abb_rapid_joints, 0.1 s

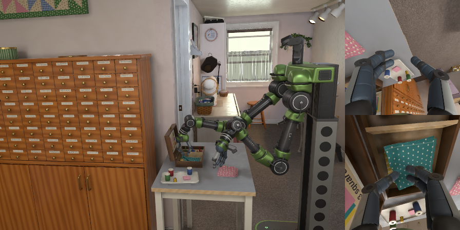R joints -15 45 59 -8 -73 -164, 735 -54 870, -14 1 -99, -99 1 14, 14, tips 0 -16 146, 12 15 147, -12 15 147. L joints 7 7 132 -29 -97 -138, 508 324 950, 26 0 -97, 49 86 13, 35, tips 0 27 145, 12 -25 146, -12 -25 147. Torso joints 548. Base. Camera 489 1822 1595, 17 -96 -23, -99 -16 -4
T_ROB_R: MoveAbsJ [-15.1,45.4,59.1,-8.3,-73.5,-164.3], vmax, fine, tool0;
T_ROB_R: g_MoveTo 14.1;
T_ROB_R: Set_thumb [0.0,-16.2,145.6];
T_ROB_R: Set_index [11.5,15.2,146.6];
T_ROB_R: Set_middle [-11.5,14.9,146.7];
T_ROB_L: MoveAbsJ [7.1,7.2,132.4,-29.4,-97.3,-137.8], vmax, fine, tool0;
T_ROB_L: g_MoveTo 34.9;
T_ROB_L: Set_thumb [0.0,26.6,145.5];
T_ROB_L: Set_index [11.5,-25.5,146.4];
T_ROB_L: Set_middle [-11.5,-25.4,146.5];
Set_torso [548.0];
Set_base [0.0,0.0,0.0];

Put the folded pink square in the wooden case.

T_ROB_R: MoveAbsJ [-16.8,36.6,79.8,-9.5,-84.4,-164.3], vmax, fine, tool0;
T_ROB_R: g_MoveTo 14.8;
T_ROB_R: Set_thumb [0.0,-16.3,145.9];
T_ROB_R: Set_index [11.5,15.8,146.9];
T_ROB_R: Set_middle [-11.5,15.5,146.9];
T_ROB_L: MoveAbsJ [7.1,7.1,132.5,-29.4,-97.3,-137.8], vmax, fine, tool0;
T_ROB_L: g_MoveTo 35.2;
T_ROB_L: Set_thumb [0.0,27.0,145.6];
T_ROB_L: Set_index [11.5,-25.7,146.7];
T_ROB_L: Set_middle [-11.5,-25.7,146.7];
Set_base [0.0,0.1,0.0];
